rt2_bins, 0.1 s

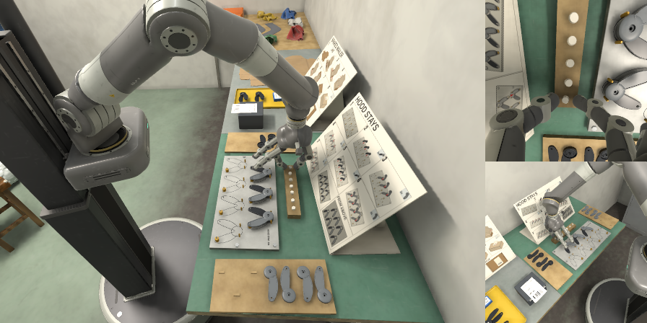R 616 -83 850, -2 1 -100, -95 32 2, 20, tips 0 -23 176, 30 124 157, 0 21 179, -30 125 157. Base. Camera 307 -674 1485, 16 71 -68, 96 -27 -6

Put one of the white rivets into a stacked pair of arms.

0 128 128 128 128 128 128 221 128 128 128 128 128 128 128 128 128 128 128 128 128 128 128
